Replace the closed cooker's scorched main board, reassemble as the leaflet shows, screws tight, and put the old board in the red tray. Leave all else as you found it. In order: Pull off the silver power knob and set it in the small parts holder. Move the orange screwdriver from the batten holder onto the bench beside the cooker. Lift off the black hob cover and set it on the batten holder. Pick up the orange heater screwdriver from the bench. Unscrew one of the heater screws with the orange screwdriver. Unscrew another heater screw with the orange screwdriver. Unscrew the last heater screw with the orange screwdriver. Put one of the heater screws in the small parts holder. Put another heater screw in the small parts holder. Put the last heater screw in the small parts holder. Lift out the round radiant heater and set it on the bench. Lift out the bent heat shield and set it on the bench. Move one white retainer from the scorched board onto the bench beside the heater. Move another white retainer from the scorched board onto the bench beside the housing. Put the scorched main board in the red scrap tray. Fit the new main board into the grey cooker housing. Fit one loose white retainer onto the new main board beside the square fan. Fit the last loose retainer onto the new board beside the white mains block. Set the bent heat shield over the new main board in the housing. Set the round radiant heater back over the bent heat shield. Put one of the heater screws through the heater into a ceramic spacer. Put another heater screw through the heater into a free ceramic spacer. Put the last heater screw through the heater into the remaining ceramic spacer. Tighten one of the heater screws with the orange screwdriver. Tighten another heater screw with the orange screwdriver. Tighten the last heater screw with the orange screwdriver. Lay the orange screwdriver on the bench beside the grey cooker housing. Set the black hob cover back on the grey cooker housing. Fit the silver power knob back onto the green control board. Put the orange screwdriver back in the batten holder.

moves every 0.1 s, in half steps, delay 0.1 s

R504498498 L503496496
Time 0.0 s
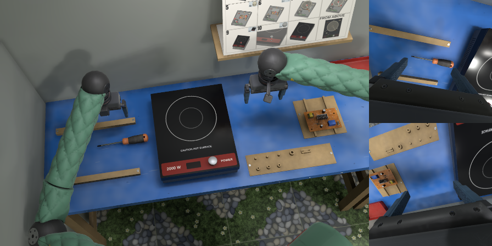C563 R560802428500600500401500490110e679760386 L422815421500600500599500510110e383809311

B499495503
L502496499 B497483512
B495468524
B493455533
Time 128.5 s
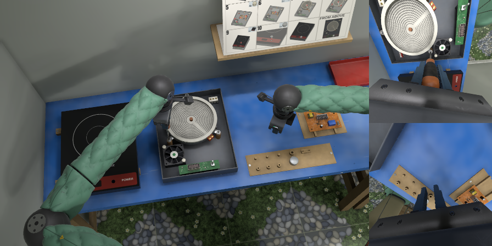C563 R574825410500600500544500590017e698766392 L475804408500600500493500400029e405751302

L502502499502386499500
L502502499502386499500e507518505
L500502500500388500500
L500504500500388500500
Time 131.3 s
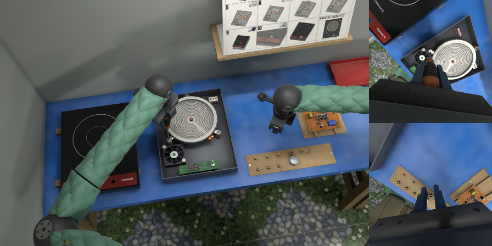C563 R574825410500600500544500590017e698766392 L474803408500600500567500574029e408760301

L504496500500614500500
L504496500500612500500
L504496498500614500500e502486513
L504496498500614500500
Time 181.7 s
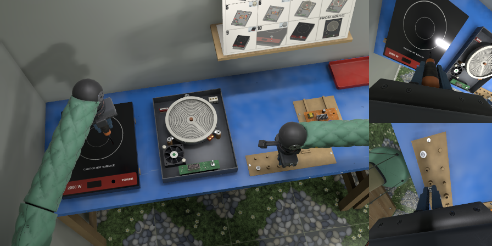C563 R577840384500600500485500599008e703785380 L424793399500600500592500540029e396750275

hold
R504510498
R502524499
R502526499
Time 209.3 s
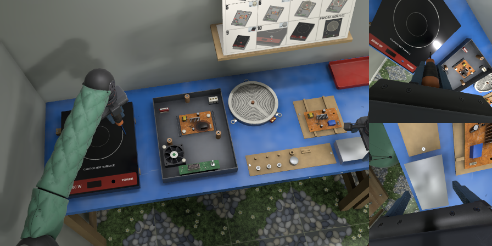C563 R649838398500600500486500599106e757749342 L435794409504600500576497564029e400754287

R403484517 L549504547496462493500
R394496520500500500460 L548504545496462493500
R393498518500500500460 L548504545497462495500
R392496517e412556578 L548502545497462495500
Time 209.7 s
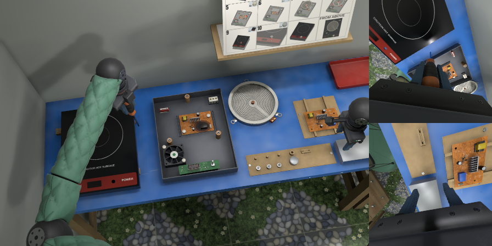C563 R631834402500600500486500599054e746759354 L444795420509600499555495583029e406758299

R392496517e408550576 L548500545496462493500
R390496518 L549500544495460494500
R391498519 L548502545495460494500
R395498518 L548504545496464496500
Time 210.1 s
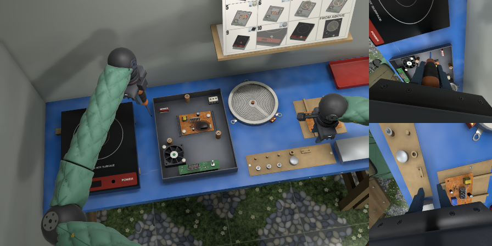C563 R608834406500600499486501599032e728769369 L454797430514599499529497596029e413761310

R393496518 L548502545496464496500
R393496518 L549502544495462494500e546512560
R391498519 L547506544495462494500e545510558
R395496518 L535522534496472496500
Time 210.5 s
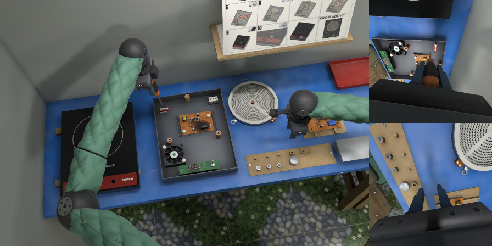C563 R585834410501600499486501599032e708777381 L464798440518598499502500600029e420764320

R393496518 L525538523496482497500
R393496518 L514550511499490498500
R395496518 L505548502
R390496518 L503530496
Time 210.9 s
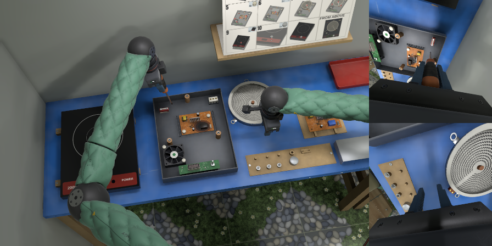C563 R563834415501600499486501599032e686782390 L470806446521598499487504599029e425768325

R392498517 L501508497
R395496519
R397496518
R394496520
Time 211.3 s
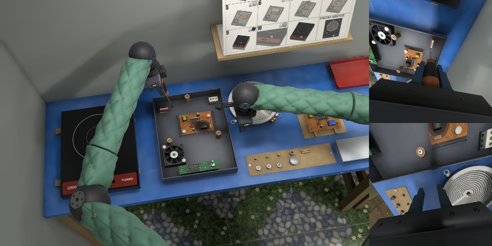C563 R540834419501600499486501599032e664783396 L470811446521598500487503599029e426770324

R400500519
R413512515
R437526514
R465526533
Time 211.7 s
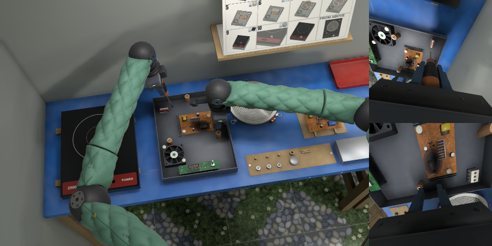C563 R518835423501600499486501599032e642783398 L470810446521598500487503599029e426770324

R484516553
R495506561
R495500552 L504496498
R497496530
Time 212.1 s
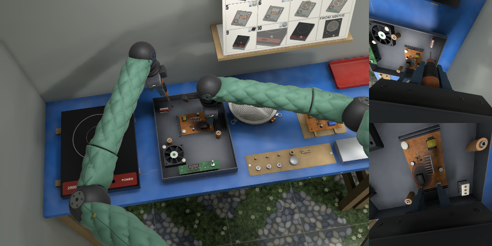C563 R513840433501600499486501599032e635782398 L470810446521598500487503599029e426770324

hold
hold
hold
hold
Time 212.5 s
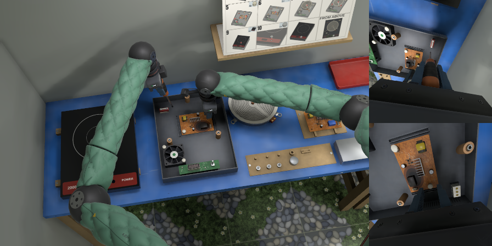C563 R512840437501600500486500599032e633780399 L470810446521598500487503599029e426770324

hold
R504496498
hold
R504496498
hold
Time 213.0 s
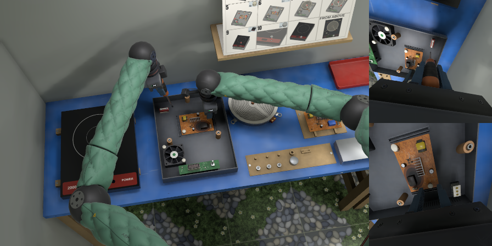C563 R512839437501600500486500599032e634780399 L470810446521598500487503599029e426770324

hold
R503516496 L506510499
R503532496 L508522498
R503534496 L510526497
R502520499 L508518498
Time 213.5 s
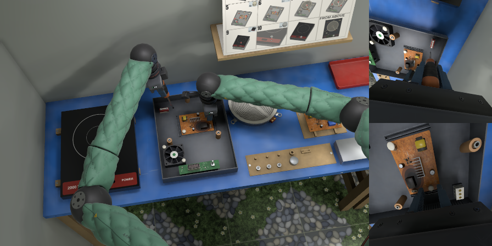C563 R512844436501600500486501599032e633782398 L470814446521598500487503599029e426771324

R502510499 L508514498
L506508499
L505506497
hold
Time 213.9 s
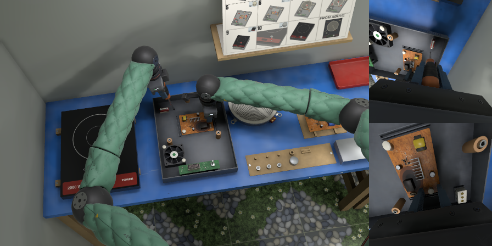C563 R512846436500600500486500599032e633783397 L471816446521598500487503599029e427773324

R503498501500498500468
hold
hold
hold
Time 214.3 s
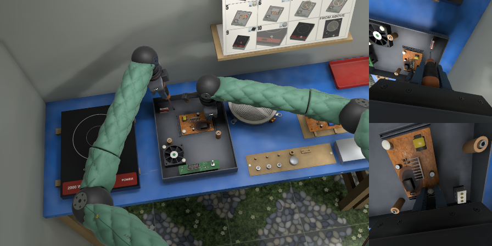C563 R512847436501600500485500599014e633783397 L471816446521598500487503599029e427773324

hold
hold
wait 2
R503488496
R503480496
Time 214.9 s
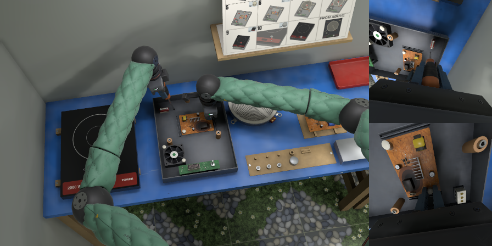C563 R512847436501600500485500599013e633783397 L471816446521598500487503599029e427773324

R502476499
R502480499
R502484499
hold
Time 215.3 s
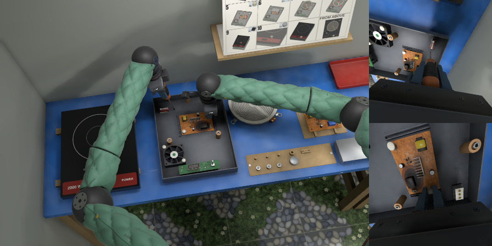C563 R512843436501600500485500599013e633782398 L471816446521598500487503599029e427773324

hold
hold
R504486485
R506476468e502508495
R510474444
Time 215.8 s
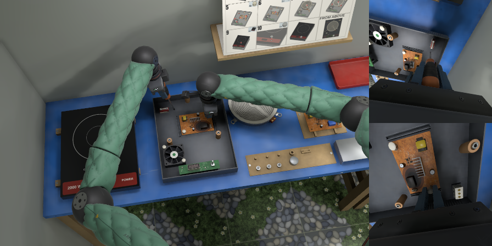C563 R513842435501600500485500599013e634781398 L471816446521598500487503599029e427773324

R516482429
R540480446
R569476472500502500500
R595480488
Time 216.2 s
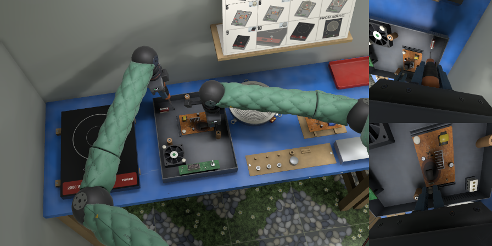C563 R517837424500600501485500599013e641783398 L471816446521598500487503599029e427773324

R606494489
R588518489
R565540492
R533558494
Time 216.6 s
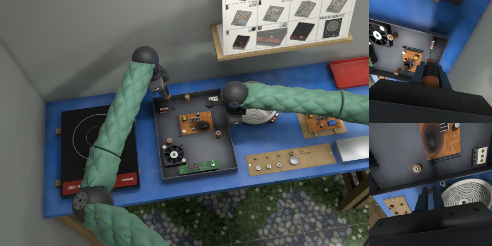C563 R536837421500600501486499599013e660783396 L471816446520598500487503599029e427773324

R511564499
R502552499e488530486
R502532499
R504514498
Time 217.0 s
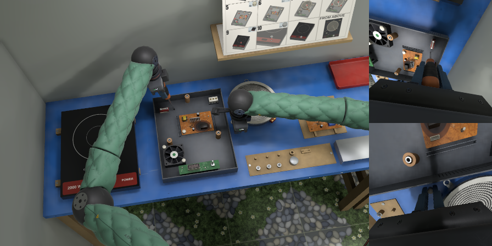C563 R539849421501600500486500599013e662788393 L471816446521598500487503599029e427773324

hold
hold
hold
R502498499500500500519
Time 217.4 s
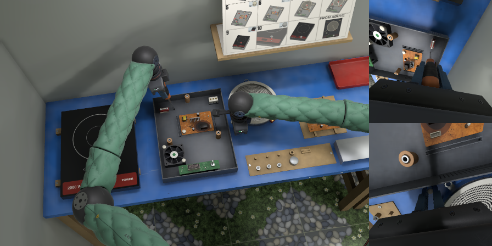C563 R540851421500600500486500599013e663789392 L471816446521598500487503599029e427773324

hold
hold
hold
hold
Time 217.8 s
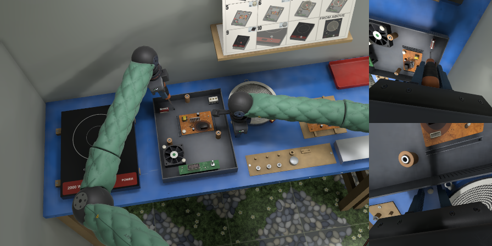C563 R540851421501600500486500599032e663789392 L471816446521598500487503599029e427773324

hold
R501492497
R499466498
R496438500
R482426500
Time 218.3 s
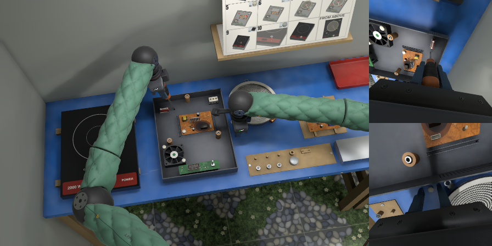C563 R539847421501600500486500599032e663788393 L471816446521598500487503599029e427773324

R467434497
R442448496
R422466497
R406482496
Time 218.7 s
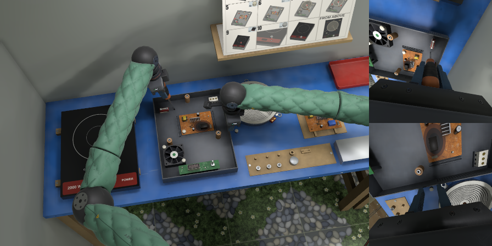C563 R530835421501600500486500599032e656783397 L471816446521598500487503599029e427773324

R396492494
R391498492
R393496496e381500491
R391494497
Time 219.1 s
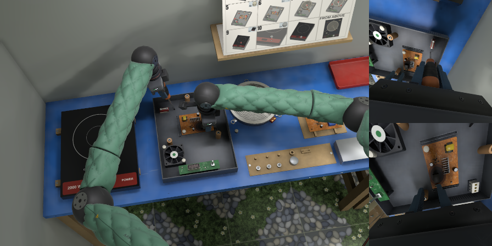C563 R508834420501600500486500599032e635782398 L471816446521598500487503599029e427773324

R397500496
R428512496
R462522497
R491518500
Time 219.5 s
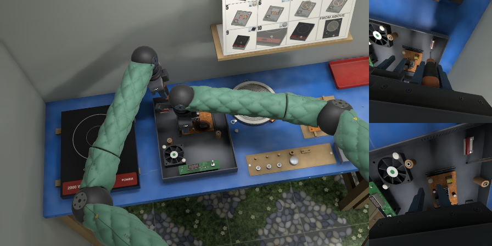C563 R489836419501600500486500599032e614781395 L471816446521598500487503599029e427773324

hold
hold
hold
R499520498
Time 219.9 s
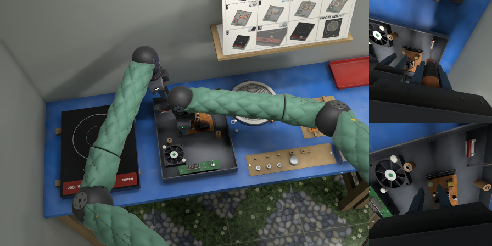C563 R488838419501600500486500599032e613781395 L471816446521598500487503599029e427773324

R499540498
R502542499
R504528500
R504516498
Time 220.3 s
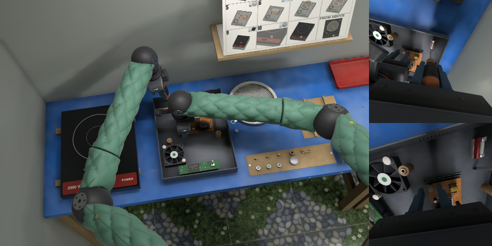C563 R488845419501600500486500599032e612784393 L471816446521598500487503599029e427773324

hold
hold
R502496499500500500468
hold
hold
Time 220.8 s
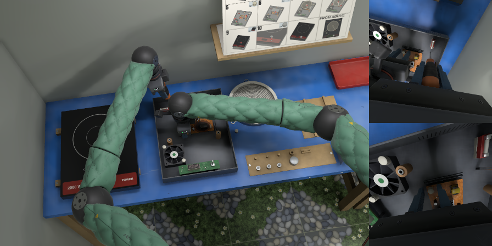C563 R488847419501600500486500599032e612785393 L471816446521598500487503599029e427773324

hold
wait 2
R504490498
R504482498
R504474498
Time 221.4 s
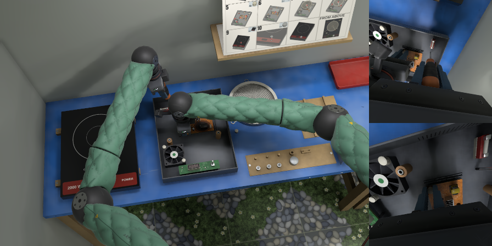C563 R488846419500600500486500599013e612785393 L471816446521598500487503599029e427773324

R502478499
hold
R502492499
hold
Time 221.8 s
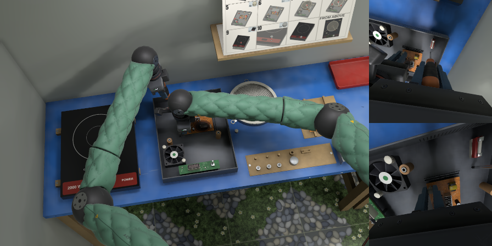C563 R488843419501600500486500599013e612783394 L471816446521598500487503599029e427773324

hold
hold
R509470495e496500500 L502492499
R522448491 L499474498
R556456483 L499448498e502478517
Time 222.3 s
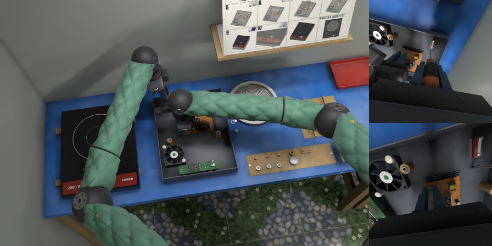C563 R489841419501600500486500599013e613783394 L471816446521598500487503599029e427773324

R591478472 L500428496e500470518
R613494465 L494422488e496472511
R613496465 L481428476499500503500e488474499
R614500465 L456450453498498505500
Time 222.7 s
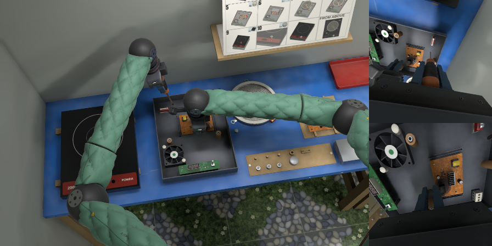C563 R504835415500600501486499599013e630784397 L470804446521598500487503599029e425767324

R610500465 L437474433500498509500
R613500465 L423486423500500509500
R611504466 L424486422500502509500
R592520474 L427486423498500510500
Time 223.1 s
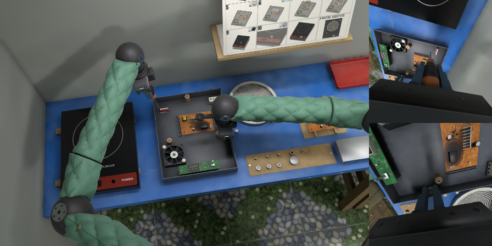C563 R528835408500600501486499599013e653786396 L458797433515599500486502599029e415764312

R567540482 L427486423499500512500e460482435
R535558489 L428486424498500510500e462478434
R512568494 L424488422500500509500e463478431
R504554498 L424488422500500509500e467480431
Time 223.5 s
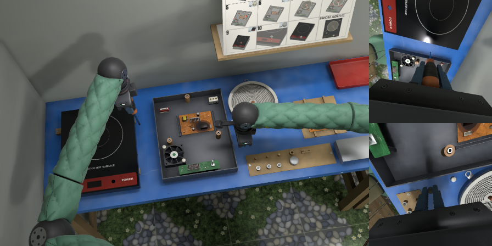C563 R542842404500600500486500599013e667788392 L442795417508600500486501599029e405759296

R502534499 L428488424500500509500e471480434
R502512499 L444486439500500509500
L460488453499500507500
R504498500 L481492476
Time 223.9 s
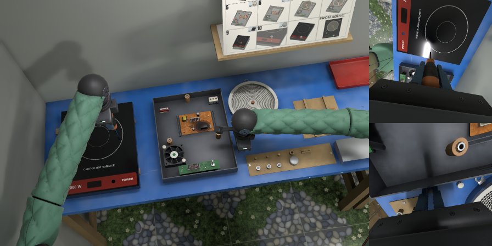C563 R542851403501600500486500599013e667792390 L427793402501600500486500599029e397754279

hold
hold
hold
R502496499500500500519
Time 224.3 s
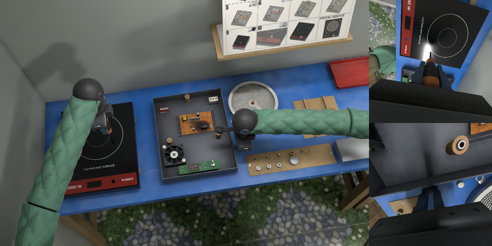C563 R542851404501600500486500599013e668792390 L424793399500600500486500599029e397753276

hold
hold
hold
R502494499
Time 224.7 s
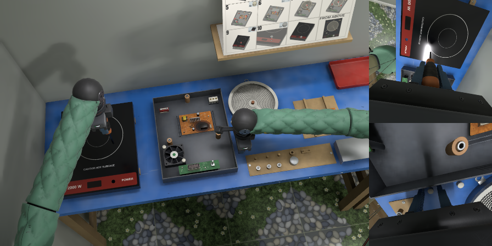C563 R542851404501600500486500599032e667792390 L424793399500600500486500599029e396753276

R500468500
R496440502
R488428506
R475436513501500502540
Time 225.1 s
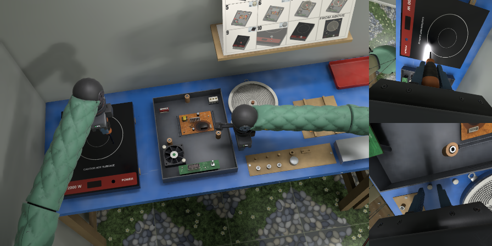C563 R541843404501600500486500599032e667789391 L424793399500600500486500599029e396753276

R457448526500500500540
R442464536500498500540
R425478547500498500540
R417490553500500500540e400496510
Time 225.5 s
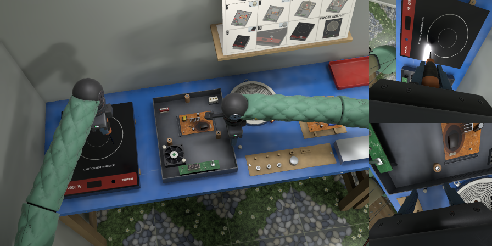C563 R531834411500600500485500599077e658785396 L424793399500600500486500599029e396753276

R413496553
R413496553
R415496554
R418498550
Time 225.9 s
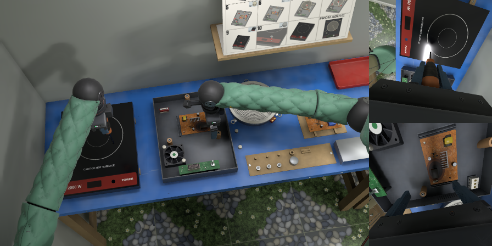C563 R512834422501600499486501599106e639782398 L424793399500600500486500599029e396753276

R438506538 L504494498
R466514522
R488512511
hold
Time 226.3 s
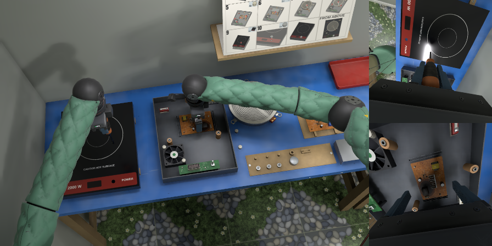C563 R500836430501600500485501599106e624780398 L424793399500600500486500599029e397753276

hold
hold
R501520497
R501540497
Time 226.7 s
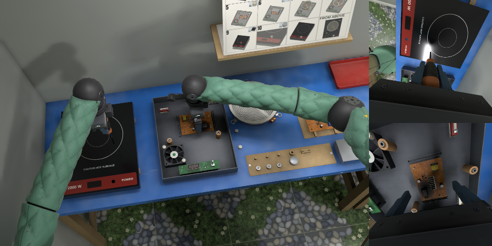C563 R500836430501600500485500599106e623780398 L424793399500600500486500599029e396753276

R503548496
R504540498
R504532498
R504522498
